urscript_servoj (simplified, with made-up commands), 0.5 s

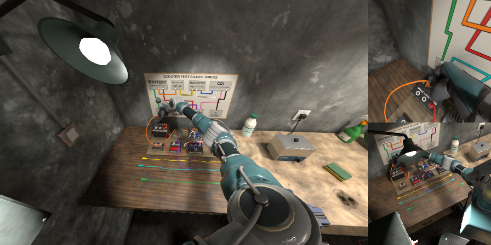R joints 56 40 -42 48 70 -47 24, 746 -339 165, 15 48 -86, 93 -37 -5, 0, tips 15 36 124, 17 56 125, 7 45 62, -10 43 56, -22 42 51. Torso joints 839. Base. Camera 121 -58 718, 58 -47 -66, -63 -77 0
servoj([0.9734, 0.6906, -0.7302, 0.8342, 1.2229, -0.8270, 0.4190])
rq_move(255)
set_thumb([0.015, 0.036, 0.124])
set_index([0.017, 0.056, 0.125])
set_middle([0.007, 0.045, 0.062])
set_ring([-0.010, 0.043, 0.056])
set_little([-0.022, 0.042, 0.051])
set_torso([0.839])
set_base([0.000, 0.000, 0.0000])

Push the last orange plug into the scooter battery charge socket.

servoj([0.9594, 0.6673, -0.7263, 0.7979, 1.2228, -0.7951, 0.3950])
set_thumb([0.020, 0.065, 0.110])
set_index([0.022, 0.029, 0.110])
set_ring([-0.010, 0.043, 0.055])
set_little([-0.021, 0.041, 0.051])
set_base([0.000, 0.000, -0.0002])
